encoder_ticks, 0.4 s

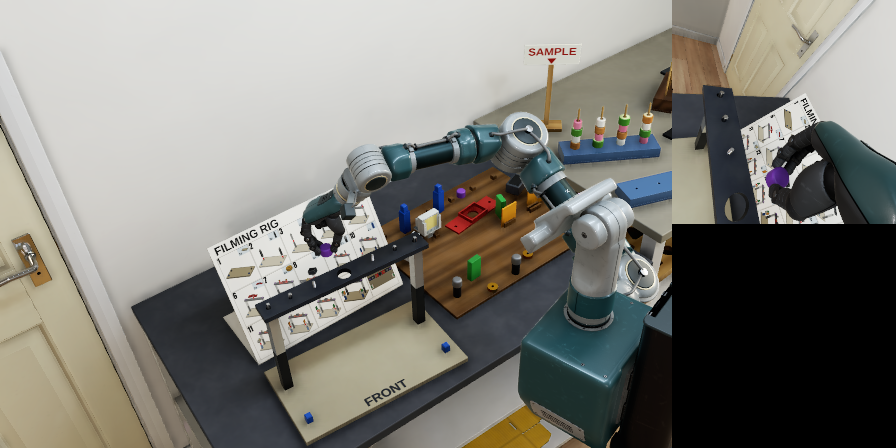R joints 122 16 -97 81 97 -67 41, 579 104 1082, -1 1 -100, 88 47 0, 17, tips 15 31 124, 24 62 126, 6 63 125, -10 43 56, -22 42 51. Torso joints 557. Base. Camera -286 852 2085, 57 -52 -64, -73 -67 -11
3438,2228,939,2974,3156,1287,2511,17,15,31,124,24,62,126,6,63,125,-10,43,56,-22,42,51,557,0,0,2048

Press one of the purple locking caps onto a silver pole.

3425,2024,959,2758,3157,1267,2513,2,19,57,114,21,46,120,5,51,119,-10,43,56,-22,42,51,557,0,0,2048
